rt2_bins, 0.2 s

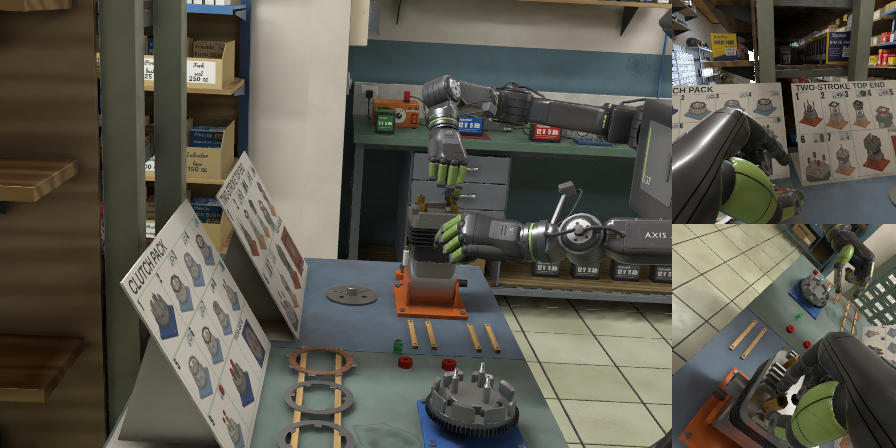R 498 -35 224, 1 0 -100, -12 99 0, 10, tips 15 29 125, 15 65 125, 7 43 74, -10 41 66, -22 40 59. L 540 306 216, 46 -63 -63, -86 -15 -48, 15, tips 15 -26 124, 15 -68 125, 6 -43 74, -10 -40 66, -21 -39 60. Base. Camera 733 1591 611, 0 -96 -27, -100 -1 5

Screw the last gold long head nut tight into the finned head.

0 128 128 128 128 128 128 229 128 128 128 128 128 128 128 128 128 128 128 128 129 127 129 128 128 128 128 128 128 214 128 128 128 128 128 128 128 128 128 128 128 128 128 128 128 128 128 128
